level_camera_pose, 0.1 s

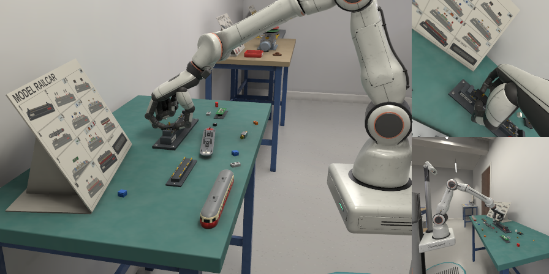R -109 452 1321, 0 100 1, -100 0 7, 13, tips 25 43 154, 25 90 156, 9 64 89, -15 61 80, -31 60 72. Base. Camera 485, 0 34 94, 100 0 0
R473613580500600501400500507013t500500500i500500500m500500500r500500500l500500500 B500500500

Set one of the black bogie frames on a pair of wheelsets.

R473613580500600501400500507015t500498500i500502499l501499501
